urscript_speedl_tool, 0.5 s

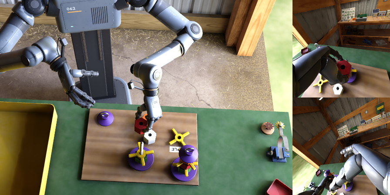R -152 1257 771, 89 45 -5, -9 7 -99, 96, tips 17 -13 122, 29 106 123, 6 107 125, -18 107 121. L 33 1499 753, -39 90 -20, -57 -6 82, 30, tips 16 -14 124, 26 -77 125, 6 -45 63, -14 -42 56. Camera 1750, 3 86 51, 100 -3 0

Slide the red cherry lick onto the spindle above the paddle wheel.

speedl(in_tool([0.000, 0.000, 0.000, 0.00, 0.00, 0.00]), a=5) # right
rq_move(0) # right
set_thumb([0.000, 0.000, 0.000]) # right
set_index([0.000, 0.000, 0.000]) # right
set_middle([0.000, 0.000, 0.000]) # right
set_ring([0.000, 0.000, 0.000]) # right
speedl(in_tool([-0.019, -0.096, -0.036, -0.01, 0.00, 0.02]), a=5) # left
rq_move(217) # left
set_thumb([0.000, 0.000, 0.000]) # left
set_index([0.000, 0.000, 0.000]) # left
set_middle([0.000, 0.000, 0.000]) # left
set_ring([0.000, 0.000, 0.000]) # left
